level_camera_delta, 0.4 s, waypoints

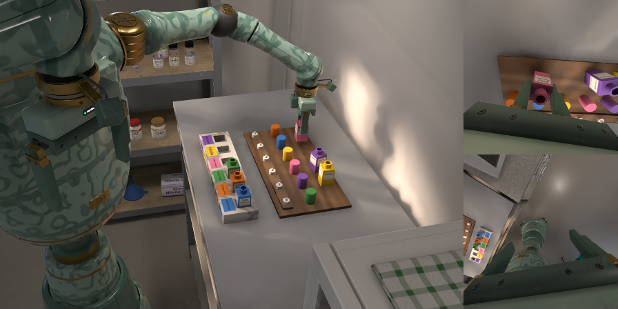R -186 379 476, 0 100 0, -54 0 -84, 110. L 227 798 1251, 0 100 0, 5 0 -100, 35. Base. Camera 879, 0 59 81, 100 0 0

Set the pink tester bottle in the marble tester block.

R499500500500500500500 L386463441500490501493 B500500500
